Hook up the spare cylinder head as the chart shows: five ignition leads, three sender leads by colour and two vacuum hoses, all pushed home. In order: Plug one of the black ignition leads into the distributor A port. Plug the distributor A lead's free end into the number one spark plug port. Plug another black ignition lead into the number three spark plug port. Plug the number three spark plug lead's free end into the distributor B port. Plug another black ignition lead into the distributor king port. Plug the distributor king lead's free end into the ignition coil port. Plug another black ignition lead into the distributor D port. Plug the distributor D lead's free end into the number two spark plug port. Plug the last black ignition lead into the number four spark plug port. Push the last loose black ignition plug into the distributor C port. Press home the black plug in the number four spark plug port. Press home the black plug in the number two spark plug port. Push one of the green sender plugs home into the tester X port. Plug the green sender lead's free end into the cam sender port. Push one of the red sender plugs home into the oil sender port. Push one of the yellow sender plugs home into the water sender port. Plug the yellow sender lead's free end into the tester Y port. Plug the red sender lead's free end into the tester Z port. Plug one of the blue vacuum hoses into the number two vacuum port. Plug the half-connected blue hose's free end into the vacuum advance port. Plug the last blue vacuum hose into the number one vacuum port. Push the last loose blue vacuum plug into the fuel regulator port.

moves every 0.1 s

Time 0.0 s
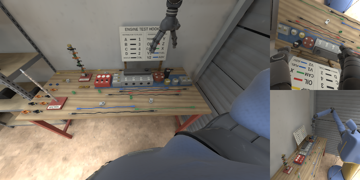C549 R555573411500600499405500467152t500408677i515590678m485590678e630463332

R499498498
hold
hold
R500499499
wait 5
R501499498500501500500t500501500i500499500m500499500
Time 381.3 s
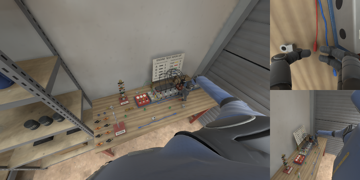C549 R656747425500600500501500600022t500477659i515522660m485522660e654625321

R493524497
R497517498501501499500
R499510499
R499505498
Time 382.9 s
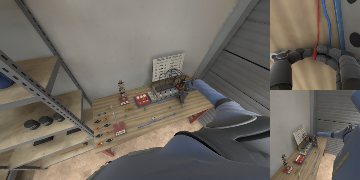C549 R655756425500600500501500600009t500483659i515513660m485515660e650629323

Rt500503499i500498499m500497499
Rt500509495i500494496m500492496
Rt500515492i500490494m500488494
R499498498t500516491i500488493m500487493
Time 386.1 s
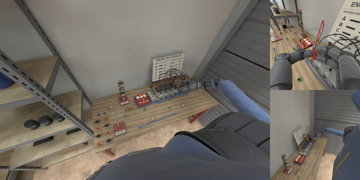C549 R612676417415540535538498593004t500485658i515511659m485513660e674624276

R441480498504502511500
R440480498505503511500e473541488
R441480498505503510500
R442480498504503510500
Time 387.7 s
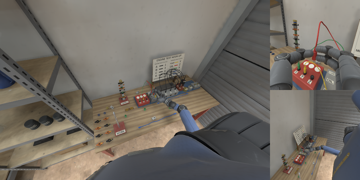C549 R548701412425500566566499575004t500485658i515511659m485513660e617679246

R488556501500507500500
R485543509502505498500
R481529516502502497500
R483517516501501497500
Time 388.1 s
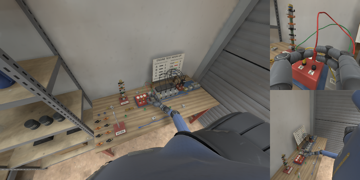C549 R542721415430499571571497570004t500485658i515511659m485513660e607684249

R488509512501500498500
R494503505
R497499501500500499500
hold
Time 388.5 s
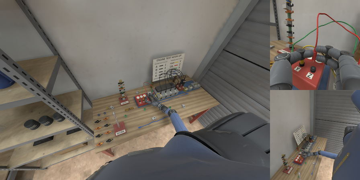C549 R539724419430499571571495570004t500485658i515511659m485513660e605685253

hold
hold
hold
hold
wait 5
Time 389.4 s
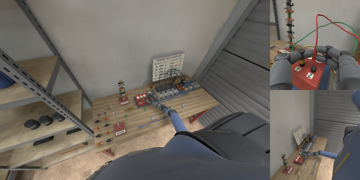C549 R539724419430500571571495570004t500485658i515511659m485513660e605685253

hold
hold
hold
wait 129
R502504497498500498500
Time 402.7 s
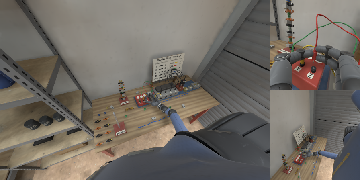C549 R539724419430500571571495570004t500485658i515511659m485513660e605685253

R504509496497500497500
R504507496
R501503498
R498502500
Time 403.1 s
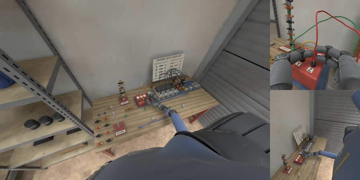C549 R540727418430504571571495570004t500485658i515511659m485513660e606684253

R497503501
R498504501
R500504499
hold
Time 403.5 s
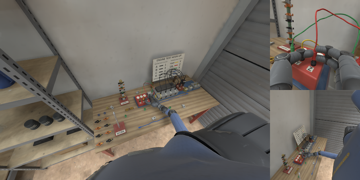C549 R540729418430504571571495570004t500485658i515511659m485513660e606685254

hold
hold
hold
R499503499
R499506499
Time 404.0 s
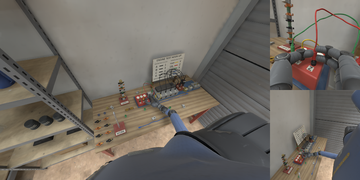C549 R540730419430504571571495570004t500485658i515511659m485513660e606685254

R500507498
R500506498
R500507498
R500508498
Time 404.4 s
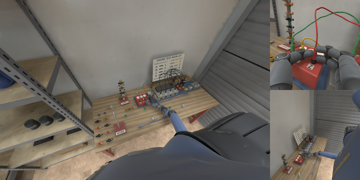C549 R540731419430503571571494570004t500485658i515511659m485513660e606685255

R500507498
hold
R499501498
R499499499
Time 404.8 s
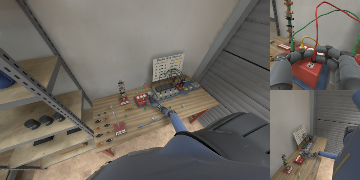C549 R540732419430504571571495570004t500485658i515511659m485513660e606685255

R499499499
hold
hold
hold
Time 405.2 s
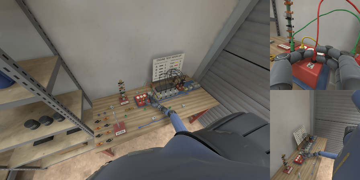C549 R540732419430504571571495570004t500485658i515511659m485513660e606685255

hold
hold
hold
hold
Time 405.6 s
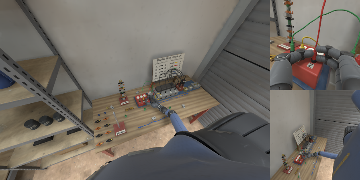C549 R540732419430504571571495570004t500485658i515511659m485513660e606685255

hold
hold
hold
hold
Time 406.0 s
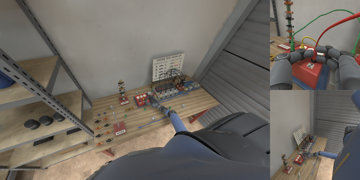C549 R540732419430504571571495570004t500485658i515511659m485513660e606685255

hold
hold
hold
hold
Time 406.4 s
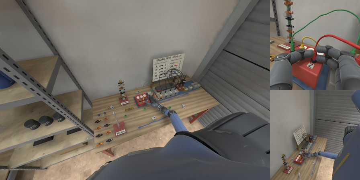C549 R540732419430504571571495570004t500485658i515511659m485513660e606685255

hold
hold
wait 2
Rt500515491i500488494m500486493
Rt500513492i500490495m500489494
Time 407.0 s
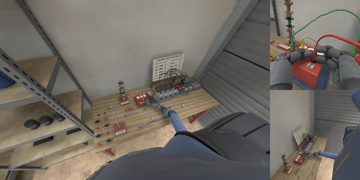C549 R540732419430504571571495570004t500485658i515511659m485513660e606685255

Rt500504497i500499498m500497497
Rt500495500i500508501m500506500
Rt500492501i500510501m500508500
Rt500491501i500511501m500509500
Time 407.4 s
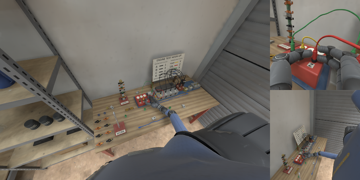C549 R540732418430504571571495570016t500480658i515518660m485518660e606685255

Rt500494501i500506501
Rt500498500i500502500m500502500
hold
R500498499t500501500
R500498498
R503497495
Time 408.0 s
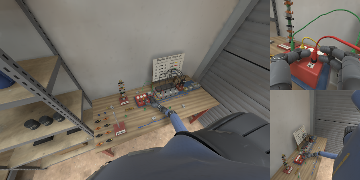C549 R540732418430504571571495570022t500477659i515522660m485522660e606685254

R508496490
R516495481
R523493470e519492473
R526489461e522489464
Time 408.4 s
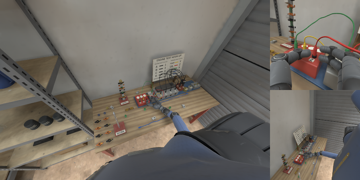C549 R546730411430504571571495570022t500477659i515522660m485522660e610683247

R527485456e521487458
R524478452
R521472450
R516473457
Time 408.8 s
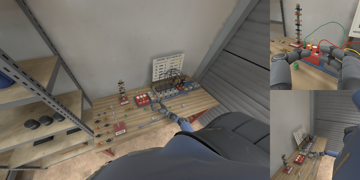C549 R557722392430505571571495570022t500477659i515522660m485522660e618677227

R511480470
R505489485
R501496495
hold
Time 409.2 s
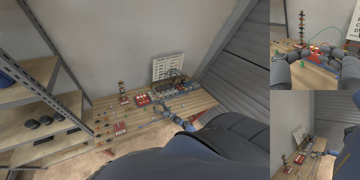C549 R560717384430504571571495570022t500477659i515522660m485522660e620673219

R499499500
hold
hold
B500497500
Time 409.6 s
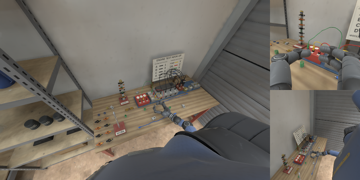C549 R560717384430504571571495570022t500477659i515522660m485522660e620673218

B499493500
B499489500
B499486500
B498482500
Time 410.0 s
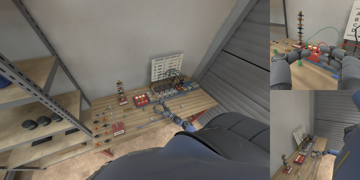C549 R560717384430504571571495570022t500477659i515522660m485522660e620673218

B498478501
B498475501
B497472500
B496469500
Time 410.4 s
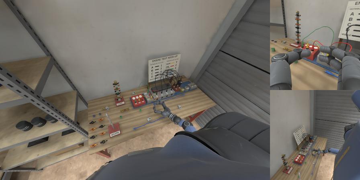C549 R560717384430504571571495570022t500477659i515522660m485522660e621673218

B496466500
B496463500
B496460500
B496458500
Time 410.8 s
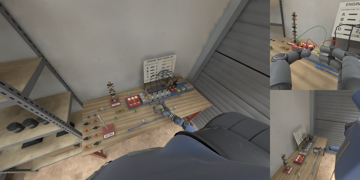C549 R560717384430504571571495570022t500477659i515522660m485522660e618673218

B496456501
B496454501
B495451500
B495450500
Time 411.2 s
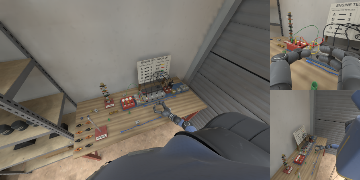C549 R560717384430504571571495570022t500477659i515522660m485522660e618673218

B495449500
B495448500
B494447501
B494447501
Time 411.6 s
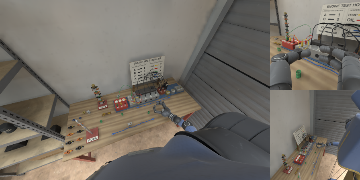C549 R560717384430504571571495570022t500477659i515522660m485522660e617673218

B495447500
B495447500
B495446500
B494446501
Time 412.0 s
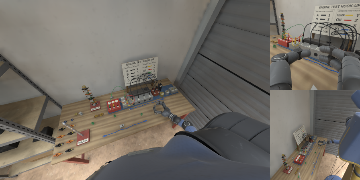C549 R560717384430504571571495570022t500477659i515522660m485522660e617673218

B494448501
B495449500
B495450500
B495451500
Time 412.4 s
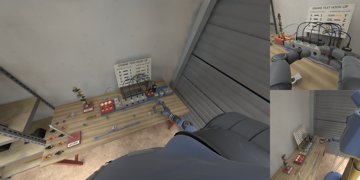C549 R560717384430504571571495570022t500477659i515522660m485522660e620673218

B495453500
B496454500
B496456501
B496459501
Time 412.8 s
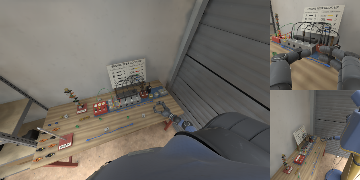C549 R560717384430504571571495570022t500477659i515522660m485522660e618673218

B496462500
B496464500
B497467500
B497471500
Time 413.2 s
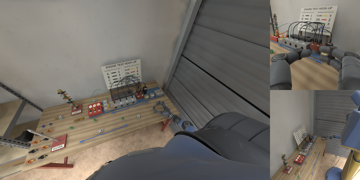C549 R559717384430504571571495570022t500477659i515522660m485522660e620673218

B497473500
B497476500
B498480500
B499484500
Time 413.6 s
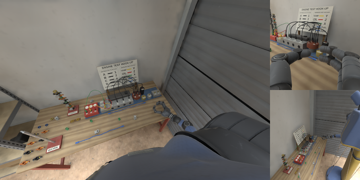C549 R559717384430504571571495570022t500477659i515522660m485522660e619673218

B499487500
B499491500
B499495500
hold
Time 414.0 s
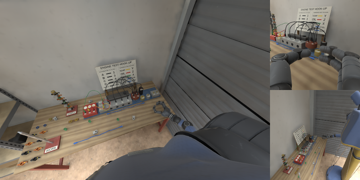C549 R559717384430504571571495570022t500477659i515522660m485522660e619673218

hold
hold
hold
hold
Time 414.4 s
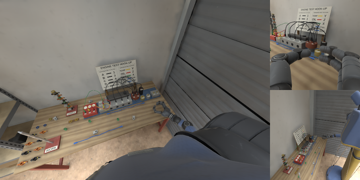C549 R560717384430504571571495570022t500477659i515522660m485522660e620673218

B499506500
B497519500
B496534500
B494546500
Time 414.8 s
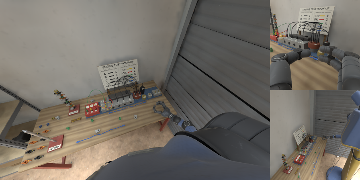C549 R558717383430504571571495570022t500477659i515522660m485522660e620673218

B493552500
B493552500
B494545500
B496532500
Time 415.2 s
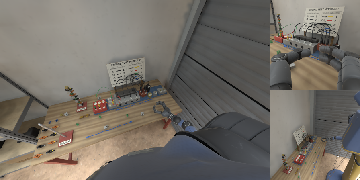C549 R561716384430504571571494570022t500477659i515522660m485522660e624673220

B498516500
hold
hold
hold
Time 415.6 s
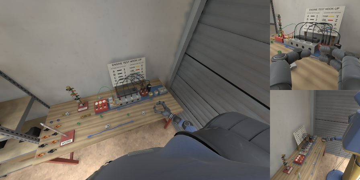C549 R560717384430504571571495570022t500477659i515522660m485522660e620673218

hold
hold
hold
hold
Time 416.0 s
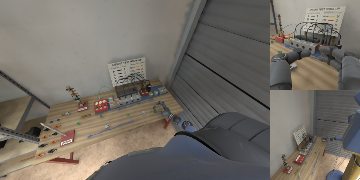C549 R560717384430504571571495570022t500477659i515522660m485522660e620673219

hold
R501500504495494498500
R501502509491487496500
R502503515490483492500e538488555
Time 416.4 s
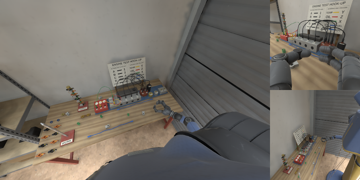C549 R560718386422512562562498578022t500477659i515522660m485522660e627671226

R502504516490481489500e530491562
R502502516491479487500e535484571
R501502516492478485500
R502503516493478484500
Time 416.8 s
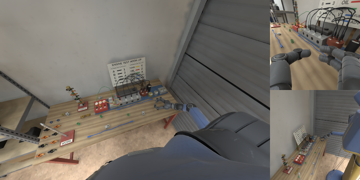C549 R560721392412533536538499593022t500477659i515522660m485522660e641665252

R502503515495478484500
R503503514496479485500
R502502514497480485500e521461578
R501501513498482486500e518458574
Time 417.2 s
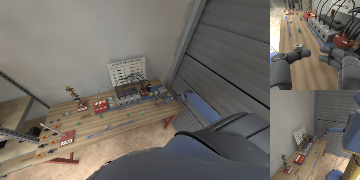C549 R561723397414549512513499599022t500477659i515522660m485522660e651651283

R502501511499483487500
R502501510500484487500
R500501511501484487500
R500501511501483487500
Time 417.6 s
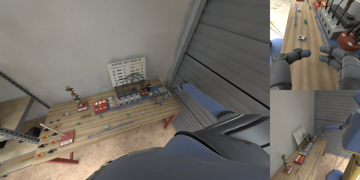C549 R562725402425565490486499599022t500477659i515522660m485522660e652640306

R500501511502483487500
R499501512503483487500
R499502511504483487500
R498501511504483488500e479484543
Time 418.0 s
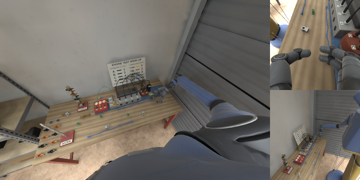C549 R563727406441578477462498593022t500477659i515522660m485522660e645634324

R498502511505482488500e481478544
R498502512506481487500e482474543
R499503513508480487500e481476540
R500503514510478487500e481479535
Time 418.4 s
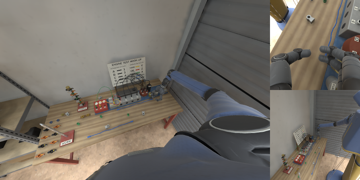C549 R563730412463588472438499578022t500477659i515522660m485522660e639624340

R500504515512475486500e480481532
R499504516514473487500e483477530
R498505517515473488500e488472528
R500506516516473490500e493469525
